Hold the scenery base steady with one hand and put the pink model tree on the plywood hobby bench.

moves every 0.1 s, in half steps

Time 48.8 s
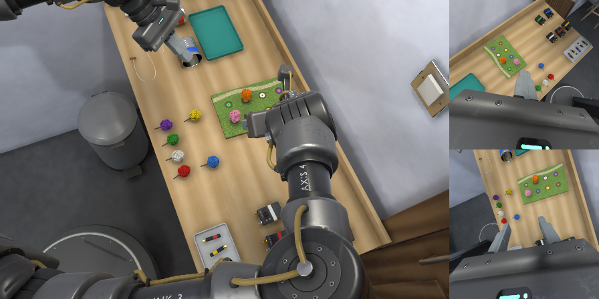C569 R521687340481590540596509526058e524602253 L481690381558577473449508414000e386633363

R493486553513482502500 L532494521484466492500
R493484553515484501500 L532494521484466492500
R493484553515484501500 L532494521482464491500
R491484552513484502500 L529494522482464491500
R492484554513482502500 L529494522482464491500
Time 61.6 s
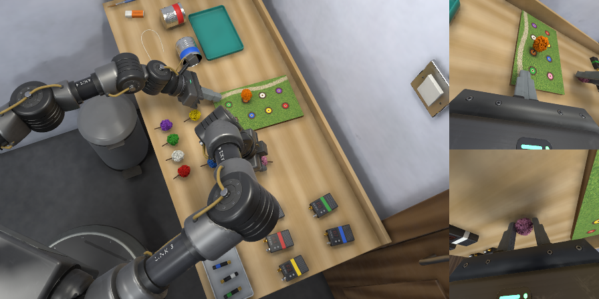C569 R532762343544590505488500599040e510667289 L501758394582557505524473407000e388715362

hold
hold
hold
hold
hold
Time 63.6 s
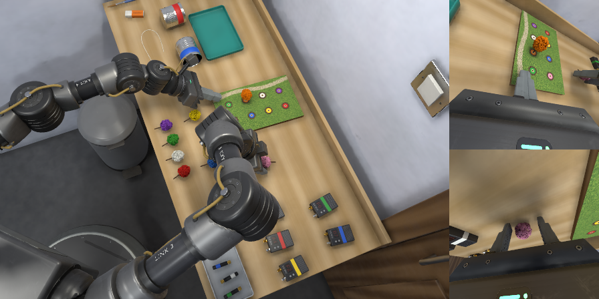C569 R532762343544590505488500599054e510668289 L501758394582557505524473407000e388715362

R500480500 L491488495
R500458500 L482464495
R498436499 L474438498
R494428495500500500540e492468476 L468430497498500499540
R489424487500500500540e492466471 L458426499500500500540
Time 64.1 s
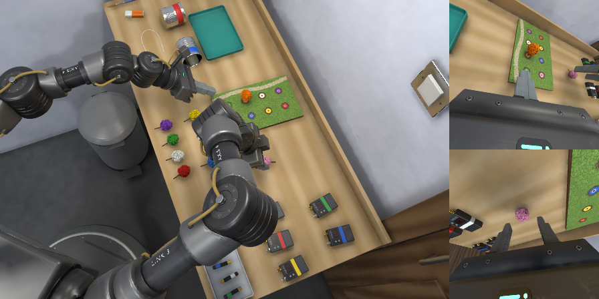C569 R531749343543590505488500599060e508661286 L495747393582558504524472407000e381710369

R483428480500502500540 L449424499499500502540
R477430475500500500540 L437420497500500500540
R472436472500500500528 L429422495498500499540
R476450476 L437434497500502500540
R484468483 L456454498499502502540
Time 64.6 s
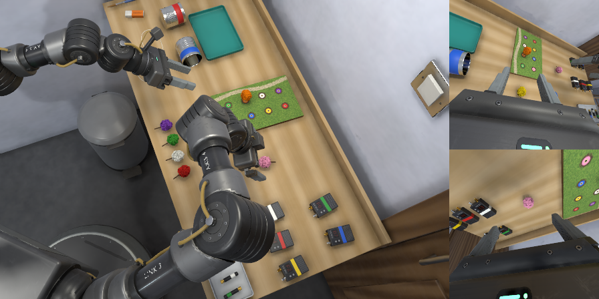C569 R525733337543590506488500599110e505652277 L480728392582558504524473407065e364701379

R496486491 L480478499499502502540
R499496497 L496494500500500500538
L500500500500500500500
hold
hold
hold
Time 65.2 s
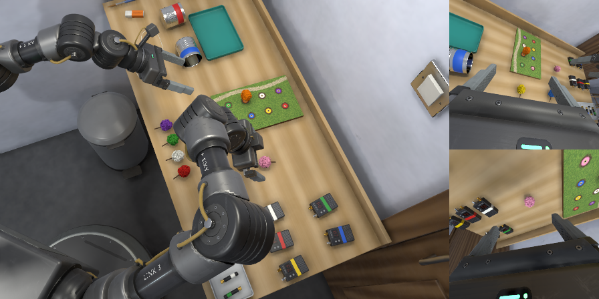C569 R525732336543590505488500599110e504651276 L478727392581558504524472407110e362699380

hold
R498500499
hold
hold
hold
hold
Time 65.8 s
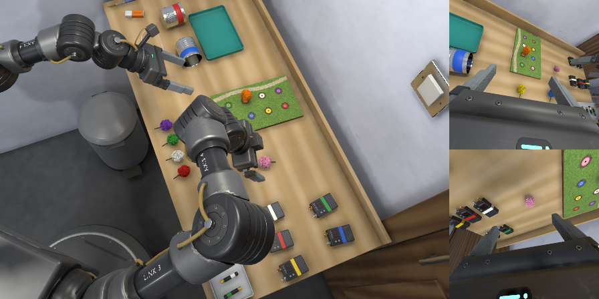C569 R525732336543590505488500599110e504651276 L478727392581558504524472407110e362699380

hold
hold
hold
hold
hold
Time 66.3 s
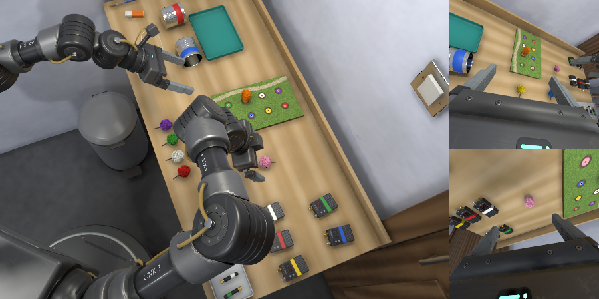C569 R525732336543590505488500599110e504651276 L478727392581558504524472407110e362699380

done
